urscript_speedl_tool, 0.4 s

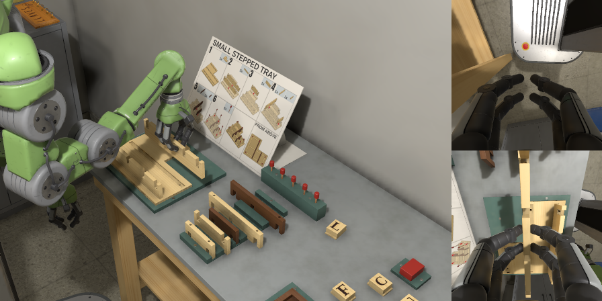R -146 1035 1385, 0 100 0, -77 0 -64, 6, tips 18 -11 146, 18 11 146, -18 11 146, -18 -11 146. L -510 1350 1390, 0 100 0, -91 0 -41, 9, tips 18 13 147, 18 -12 146, -18 -12 147, -18 13 146. Base. Camera 1980, 0 61 79, 100 0 0

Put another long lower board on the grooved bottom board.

speedl(in_tool([-0.170, 0.030, 0.082, 0.00, 0.00, 0.00]), a=5) # right
rq_move(255) # right
set_thumb([0.000, 0.000, 0.000]) # right
set_index([0.000, 0.000, 0.000]) # right
set_middle([0.000, 0.000, 0.000]) # right
set_ring([0.000, 0.000, 0.000]) # right
speedl(in_tool([-0.001, 0.000, 0.000, 0.00, 0.00, 0.00]), a=5) # left
rq_move(236) # left
set_thumb([0.000, 0.000, 0.000]) # left
set_index([0.000, 0.000, 0.000]) # left
set_middle([0.000, 0.000, 0.000]) # left
set_ring([0.000, 0.000, 0.000]) # left
set_base([0.000, 0.000, 0.000])
